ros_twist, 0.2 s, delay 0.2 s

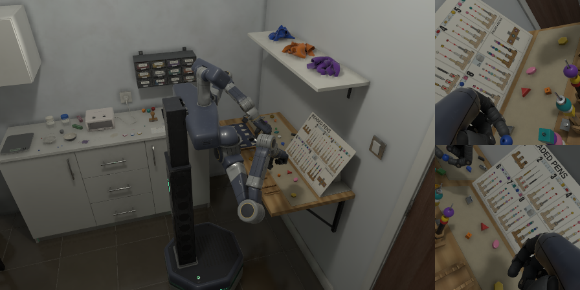R 320 -230 1067, 0 0 -100, 87 49 0, 13, tips 17 27 106, 18 66 108, 6 43 74, -10 40 66, -21 39 59. L 383 54 1014, 0 0 -100, -76 65 0, 3, tips 17 -33 106, 18 -59 108, 7 -44 68, -10 -41 61, -21 -40 55. Base. Camera -297 -1358 2062, 23 79 -57, 96 -28 0

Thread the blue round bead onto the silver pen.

right_twist: {linear: {x: -0.001, y: -0.003, z: -0.001}, angular: {x: 0.00, y: 0.00, z: 0.00}}
right_gripper: {position: 0.013}
right_thumb: {thumb_x: 0.000, thumb_y: 0.000, thumb_z: 0.000}
right_index: {index_x: 0.000, index_y: 0.000, index_z: 0.000}
right_middle: {middle_x: 0.000, middle_y: 0.000, middle_z: 0.000}
right_ring: {ring_x: 0.000, ring_y: 0.000, ring_z: 0.000}
right_little: {little_x: 0.000, little_y: 0.000, little_z: 0.000}
left_twist: {linear: {x: -0.060, y: -0.117, z: 0.026}, angular: {x: 0.00, y: 0.00, z: 0.00}}
left_gripper: {position: 0.001}
left_thumb: {thumb_x: 0.000, thumb_y: 0.000, thumb_z: 0.000}
left_index: {index_x: 0.000, index_y: 0.000, index_z: 0.000}
left_middle: {middle_x: 0.000, middle_y: 0.000, middle_z: 0.000}
left_ring: {ring_x: 0.000, ring_y: 0.000, ring_z: 0.000}
left_little: {little_x: 0.000, little_y: 0.000, little_z: 0.000}
cmd_vel: {linear: {x: 0.000, y: 0.000}, angular: {z: 0.00}}
